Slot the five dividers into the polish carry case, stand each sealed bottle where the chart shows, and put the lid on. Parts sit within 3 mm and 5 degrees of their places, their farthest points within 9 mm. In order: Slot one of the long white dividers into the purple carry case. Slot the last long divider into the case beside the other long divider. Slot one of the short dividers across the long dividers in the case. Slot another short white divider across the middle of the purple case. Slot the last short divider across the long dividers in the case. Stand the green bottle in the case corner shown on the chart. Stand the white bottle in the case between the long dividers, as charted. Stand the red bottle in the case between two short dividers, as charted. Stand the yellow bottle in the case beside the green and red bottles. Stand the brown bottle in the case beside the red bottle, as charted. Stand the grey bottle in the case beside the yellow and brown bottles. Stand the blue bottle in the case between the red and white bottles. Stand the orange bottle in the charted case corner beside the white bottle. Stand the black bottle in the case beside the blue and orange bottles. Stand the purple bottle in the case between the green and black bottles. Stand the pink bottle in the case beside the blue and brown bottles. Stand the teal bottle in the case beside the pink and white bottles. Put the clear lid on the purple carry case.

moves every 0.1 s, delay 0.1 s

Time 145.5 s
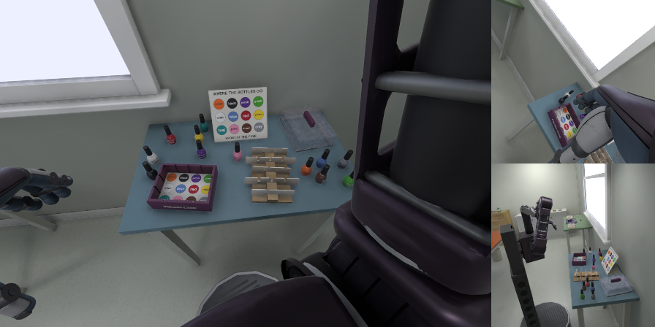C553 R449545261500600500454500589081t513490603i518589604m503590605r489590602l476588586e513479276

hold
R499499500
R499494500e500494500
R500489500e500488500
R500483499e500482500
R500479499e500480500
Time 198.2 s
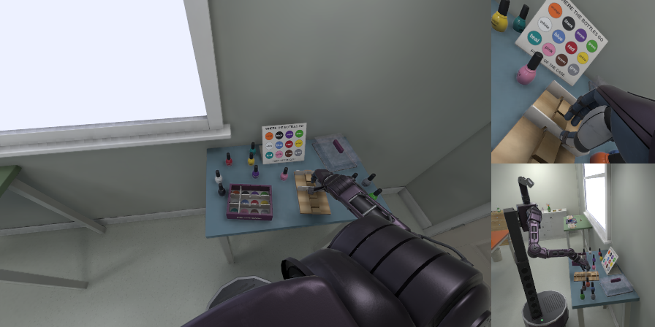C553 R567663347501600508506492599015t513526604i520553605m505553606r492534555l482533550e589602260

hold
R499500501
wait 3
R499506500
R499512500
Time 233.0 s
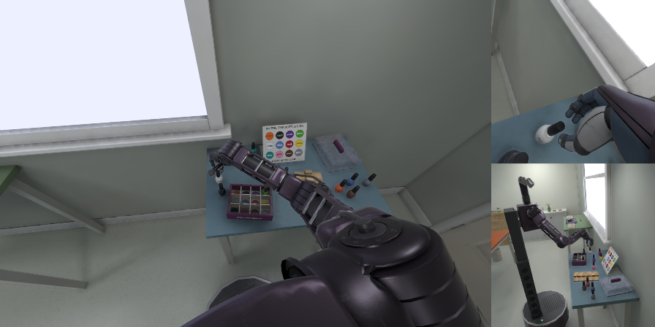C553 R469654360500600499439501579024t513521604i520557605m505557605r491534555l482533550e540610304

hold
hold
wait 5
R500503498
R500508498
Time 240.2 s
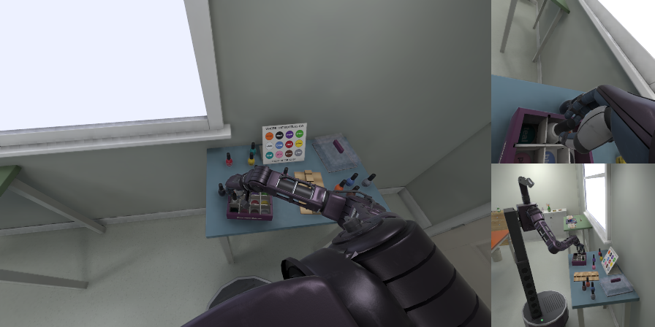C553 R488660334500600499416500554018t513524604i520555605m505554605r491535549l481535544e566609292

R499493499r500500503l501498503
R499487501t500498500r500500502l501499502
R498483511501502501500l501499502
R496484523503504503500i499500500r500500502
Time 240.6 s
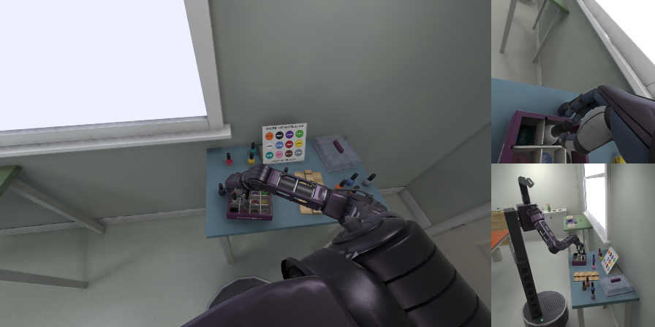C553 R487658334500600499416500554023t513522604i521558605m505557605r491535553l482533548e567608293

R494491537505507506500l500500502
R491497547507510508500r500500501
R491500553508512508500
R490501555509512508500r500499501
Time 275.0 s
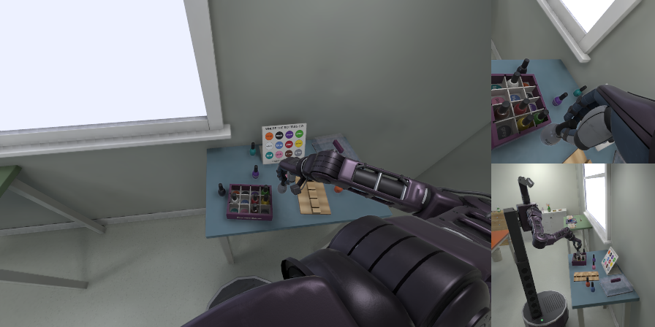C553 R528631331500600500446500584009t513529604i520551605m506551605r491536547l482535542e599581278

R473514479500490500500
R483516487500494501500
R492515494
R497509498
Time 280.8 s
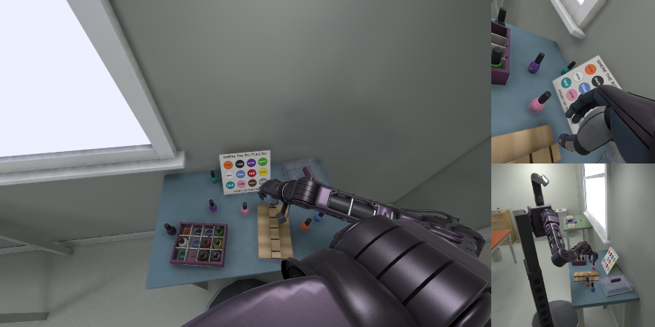C553 R516648322499600502432498574023t513521604i520557605m505558605r492534555l482533550e591595274

B504488500
hold
hold
hold
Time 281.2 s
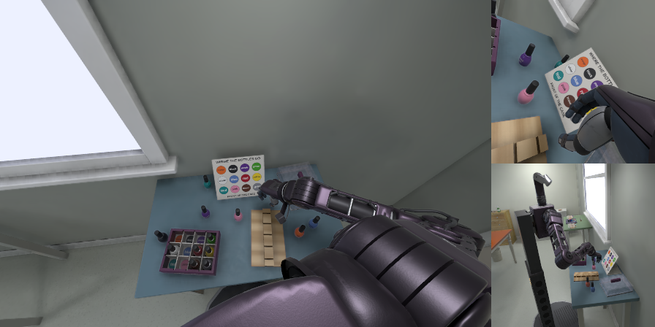C553 R516648322499600502432498574023t513521604i520557605m505558605r492534555l482533550e591595274

hold
hold
hold
hold
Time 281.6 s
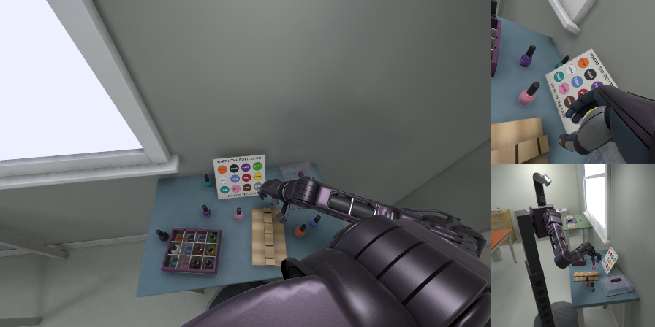C553 R517648323499600502432498574023t513521604i520557605m505558605r492534555l482533550e592594274

hold
R505501498500501500500
R512502497500503500500
R521503495500507500500
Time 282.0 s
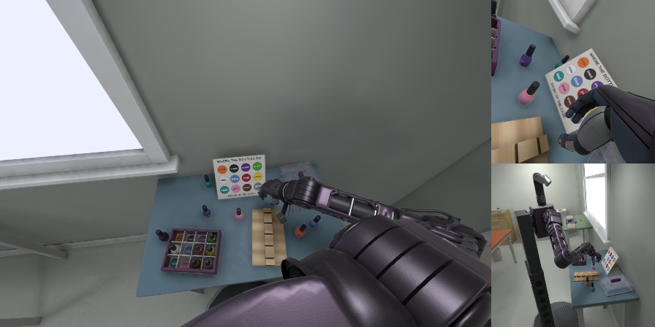C553 R518648322499600502433498574023t513521604i520557605m505558605r492534555l482533550e593594274

R527503493499511500500
R534504491499515500500
R539506490499517499500
R542506489499518499500
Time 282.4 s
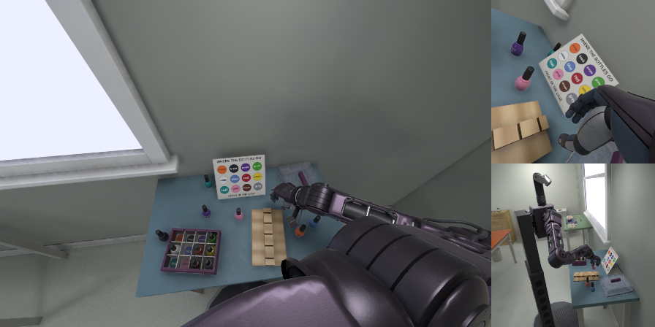C553 R529649320499600501444498583023t513521604i520557605m505558605r492534555l482533550e597590265

R543506489499518499500
R543506489500519499500
R541506490500518499500
R537505491499516499500
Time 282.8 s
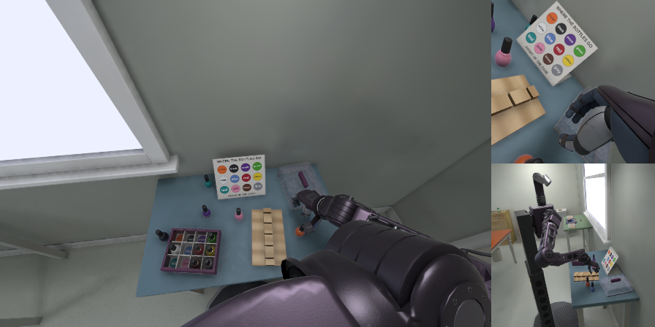C553 R546652316500600501467499594023t513521604i520557605m505558605r492534555l482533550e600586249

R531505493499513500500
R523504495500509500500
R515502496500505499500
R507501498
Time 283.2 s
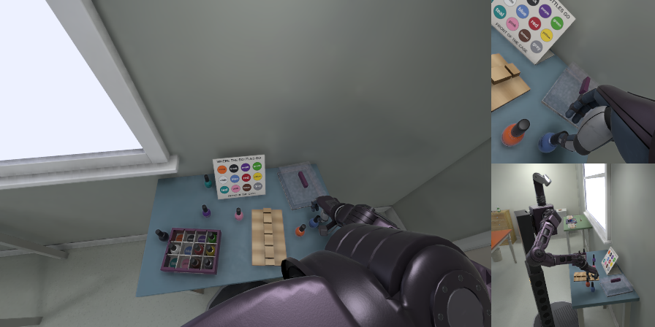C553 R559654313499600500484500599023t513521604i520557605m505558605r492534555l482533550e599584238

hold
hold
hold
hold
R498504501
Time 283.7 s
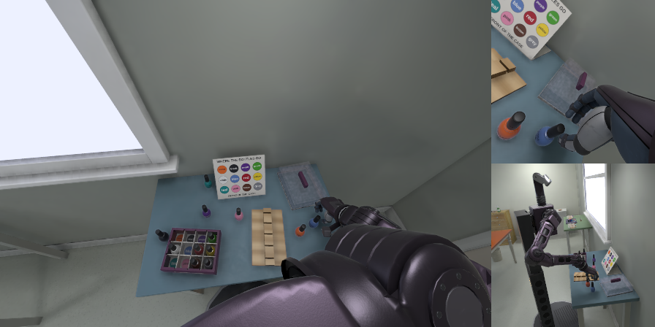C553 R562654312500600500487500599023t513521604i520557605m505558605r492534555l482533550e599583237

R497508501
R497512501
R498515500t500502500i500497500m500497500
R499514500500500501500t500504499i500499500m500498499
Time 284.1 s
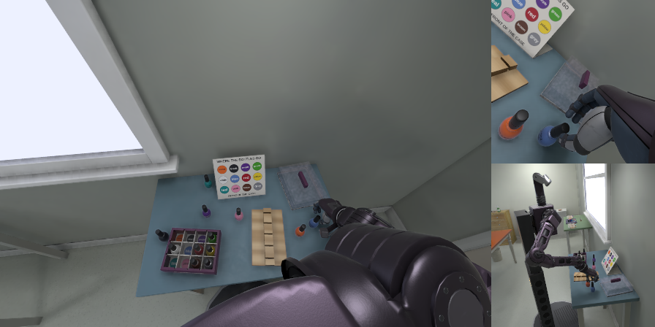C553 R562657312500600500487500599023t513521604i520557605m505558605r492534555l482533550e598586237

R499510500t500502500i500498500m500497500
R498505501t500503500m500498500
Rt500500501
R499500500t500503500i500499500
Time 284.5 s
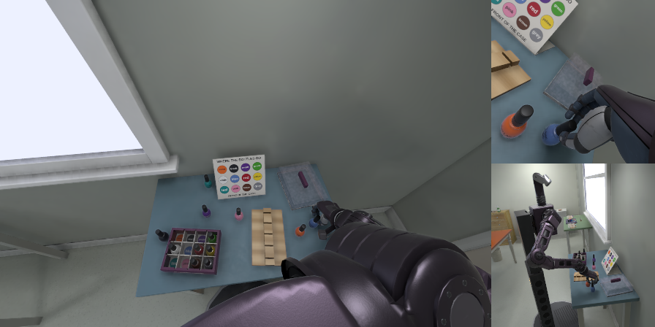C553 R562661312499600500487500599018t513524604i520555605m505555605r492534555l482533550e597588238

R499500500t500503500i500497500m500496500
Rt500504500i500496500
Rt500502500
Rt500503499i500501500m500499499
Rt500505498i499500499m500498498r500500498l500500498
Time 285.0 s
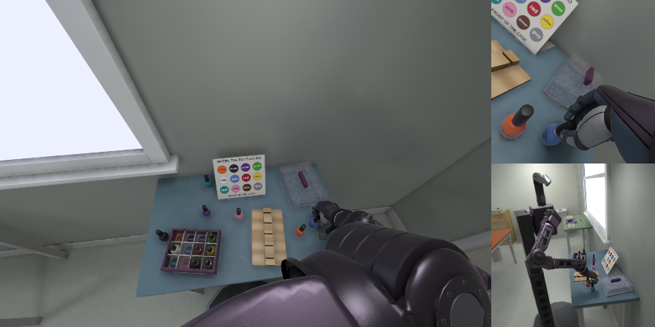C553 R562662312499600500487500599012t513527605i520551605m505552606r492534555l482533550e597588237

Rt500504499i499501500
R499499500t500505499i500498500m500496499r500500497l501500498
R499492500l501500498
R498485501500499499500t500506498i500497499m500495499r500500498
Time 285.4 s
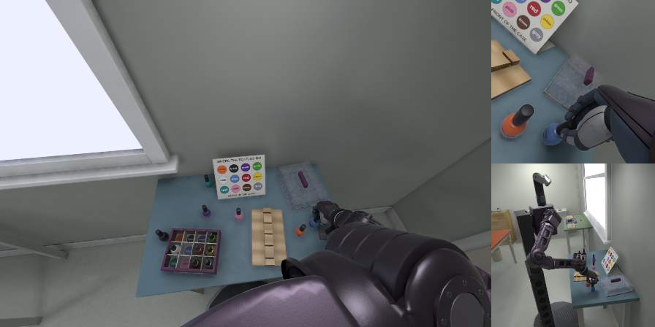C553 R562661312499600500487500599011t513529604i519552605m505552605r492534553l482533548e597588237

R495475503500496499500t500507498r500500498l500500498
R491468506500492500500m500495498r500500498l500500498e511482508
R483467508500487500500t500508498i499498500r500500498e510485512
R476471511500483500500t500509497i499497499m500494497r500500498l500501498e508490518
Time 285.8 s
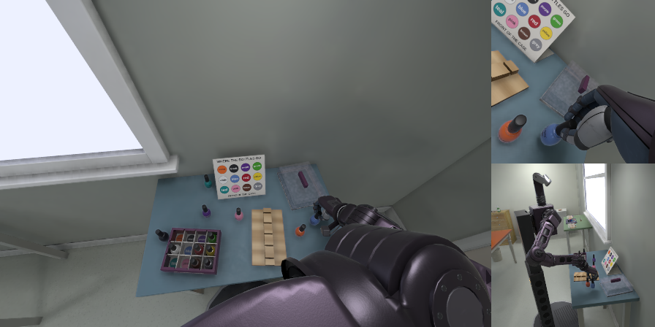C553 R560652313500600500481500598010t513529604i520551604m505552605r492534551l482533546e600583239

R470476512500480500500t500510497i499496499r500501498e505496524
R466480512500479500500e502503526
R462486509500479500500m499493498r500501499l500501499e499510526
R460489506500480500500r500501499e498508531
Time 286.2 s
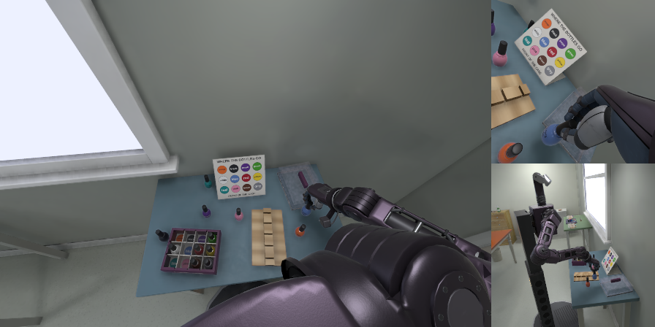C553 R551643317500600500459500591009t513529604i519551605m505551605r492534549l482534544e602582248

R459492502500480501500
R460495498500480501500
R460496494500480500500
R460496491500480500500
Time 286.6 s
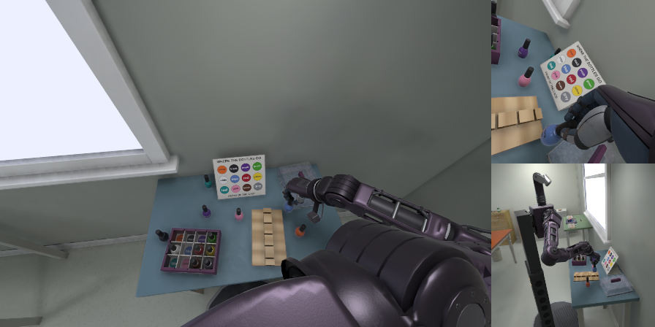C553 R533639318500600500432500573009t513529604i519551605m504551606r492535548l482535543e601583261

R461496488500480500500
R461496486500480501500
R462496484500480501500
R462496482499480501500
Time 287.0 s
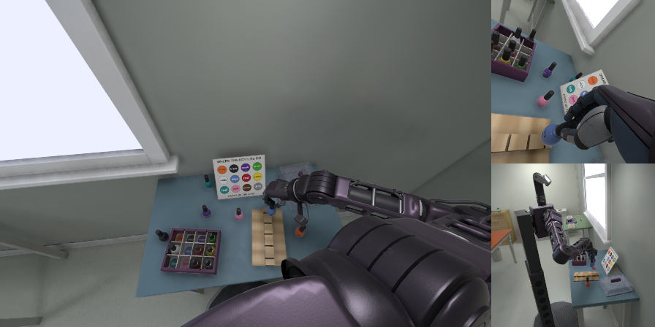C553 R517637314500600500414500551009t513529604i519551605m504551606r492535548l482535543e598584276

R463496481499480501500t499509497i500497499m501494497r499501499
R463496480500479500500
R464496479500479500500
R464496479500480501500
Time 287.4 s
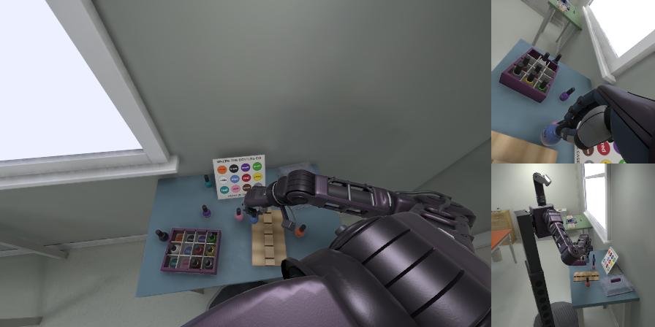C553 R503636306500600500403500524009t513529604i520551605m505551605r491536547l482535543e589592284

R464496479499480501500
R464496479500480500500
R464496481500480500500t499508497e463515523
R463495481500480500500t499507498i500498500m499495498e463506530
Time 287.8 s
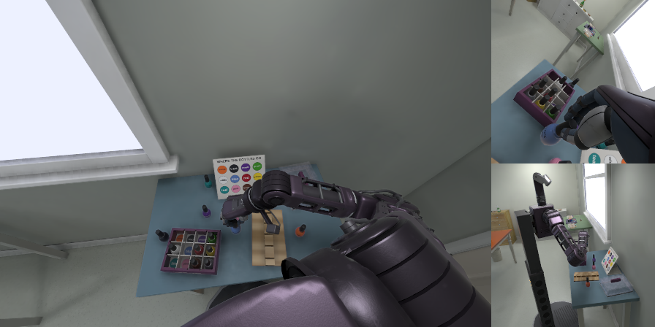C553 R489634297500600500400500496009t513529604i520551605m506551605r491536547l482535543e576603291

R463495483500480500500t499508497i499498499m499494497e461500533
R463496484499480500500t500510497i499497499e458497532
R462496487499480500500e456494531
R461496490500480501500e454489530
